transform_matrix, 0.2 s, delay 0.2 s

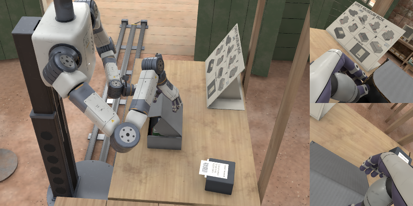R 450 -70 1022, -26 7 -96, 96 -5 -26, 75, tips 15 2 125, 21 92 125, 4 92 125, -12 92 121, -27 94 108. L 423 94 925, 86 -38 -35, -45 -88 -13, 0, tips 15 -36 124, 20 -53 126, 4 -50 125, -12 -51 121, -27 -49 109. Base. Camera 484 -1335 2134, -5 75 -66, 100 6 0
right matrix: 0.067 0.964 -0.257 0.450 0.996 -0.051 0.069 -0.070 0.054 -0.261 -0.964 1.022; gripper: 0.075; thumb: 0.015 0.002 0.125; index: 0.021 0.092 0.125; middle: 0.004 0.092 0.125; ring: -0.012 0.092 0.121; little: -0.027 0.094 0.108
left matrix: 0.259 -0.448 0.856 0.423 -0.268 -0.885 -0.382 0.094 0.928 -0.130 -0.349 0.925; gripper: 0.000; thumb: 0.015 -0.036 0.124; index: 0.020 -0.053 0.126; middle: 0.004 -0.050 0.125; ring: -0.012 -0.051 0.121; little: -0.027 -0.049 0.109
base: 0.000 0.000 0.000

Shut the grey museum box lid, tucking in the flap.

right matrix: -0.004 0.961 -0.277 0.442 1.000 0.003 -0.003 -0.036 -0.002 -0.277 -0.961 0.986; gripper: 0.076; thumb: 0.015 0.001 0.124; index: 0.021 0.092 0.126; middle: 0.004 0.091 0.126; little: -0.027 0.093 0.107
left matrix: 0.263 -0.455 0.851 0.422 -0.272 -0.881 -0.387 0.094 0.926 -0.129 -0.356 0.924; gripper: 0.001; thumb: 0.015 -0.047 0.121; index: 0.020 -0.041 0.122; middle: 0.004 -0.049 0.124
